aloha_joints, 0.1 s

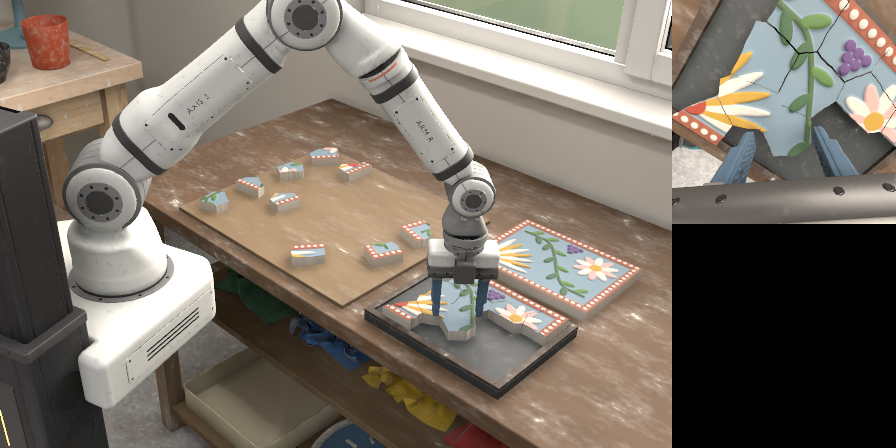R joints 60 43 101 0 36 -87, 332 -474 62, 0 0 -100, 45 -90 0, 60. Torso joints 527. Base. Camera -742 -825 873, 76 41 -51, 48 -88 1
[1.049, 0.750, 1.769, 0.001, 0.623, -1.511, 0.55, 0.527, 0.000, 0.000, 0.000]

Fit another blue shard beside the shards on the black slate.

[0.976, 0.696, 1.834, 0.002, 0.612, -1.249, 0.69, 0.527, 0.000, 0.000, 0.000]
